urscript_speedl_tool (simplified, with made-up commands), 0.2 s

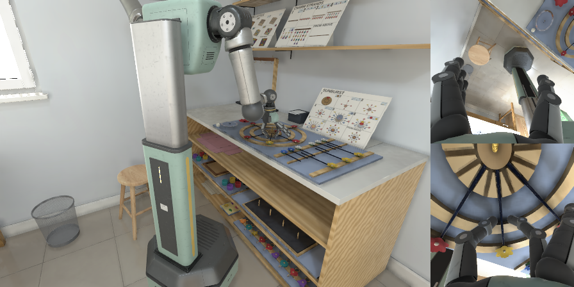R 322 470 1243, 10 99 -3, 95 -11 -28, 17, tips 0 -18 145, 23 102 130, 0 17 147, -23 100 132. L -222 -7 1557, 0 100 0, 84 0 -53, 126, tips 0 76 145, 23 -74 147, 0 -74 147, -23 -74 147. Base. Camera 1308, -1 38 92, 100 2 0

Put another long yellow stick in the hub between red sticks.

right: speedl(in_tool([-0.020, 0.021, -0.067, -0.01, 0.00, -0.09]), a=5)
right: rq_move(220)
right: set_thumb([0.000, 0.000, 0.000])
right: set_index([0.000, 0.000, 0.000])
right: set_middle([0.000, 0.000, 0.000])
right: set_ring([0.000, 0.000, 0.000])
left: speedl(in_tool([0.000, 0.000, 0.000, 0.00, 0.00, 0.00]), a=5)
left: rq_move(0)
left: set_thumb([0.000, 0.000, 0.000])
left: set_index([0.000, 0.000, 0.000])
left: set_middle([0.000, 0.000, 0.000])
left: set_ring([0.000, 0.000, 0.000])
set_base([0.000, 0.000, 0.00])
